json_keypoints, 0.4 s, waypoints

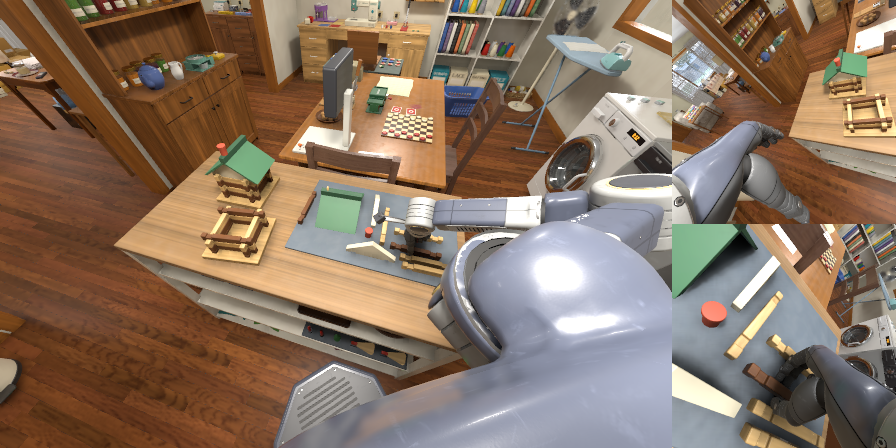R 330 -435 33, -28 2 -96, 66 -72 -20, 23, tips 15 28 124, 24 65 126, 6 66 125, -10 40 66, -21 39 60. L 465 305 428, 0 0 -100, -100 0 0, 96, tips 15 12 123, 21 -106 124, 4 -106 125, -13 -107 122, -28 -104 102. Base. Head -28 51. Camera 100 -36 645, 55 -30 -78, -47 -88 0
{"right": {"points": [363.7, -436.8, 148.0, 316.2, -419.6, 37.1, 344.4, -450.2, 28.4], "thumb": [15.2, 27.8, 124.4], "index": [23.9, 65.2, 125.5], "middle": [6.1, 65.5, 125.5], "ring": [-9.7, 40.2, 66.0], "little": [-21.5, 39.3, 59.7]}, "left": {"points": [465.3, 305.0, 547.5, 407.1, 304.9, 427.7, 523.1, 304.9, 427.4], "thumb": [15.1, 12.0, 123.1], "index": [21.1, -105.7, 124.2], "middle": [4.0, -106.2, 125.3], "ring": [-12.5, -106.9, 121.5], "little": [-28.1, -104.4, 102.2]}, "base": [0.0, 0.0, 0.000], "head": [-0.493, 0.895]}

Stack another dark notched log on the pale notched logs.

{"right": {"points": [363.7, -436.8, 148.1, 323.7, -427.6, 34.9, 337.0, -442.0, 30.8], "thumb": [14.2, 30.9, 124.5], "index": [24.0, 59.1, 125.8], "middle": [6.1, 55.9, 125.6], "ring": [-9.7, 40.3, 65.8], "little": [-21.3, 39.3, 59.7]}, "left": {"points": [465.2, 305.0, 547.6, 407.0, 304.8, 427.7, 523.0, 304.8, 427.5]}, "base": [-0.1, 0.1, 0.000], "head": [-0.491, 0.893]}
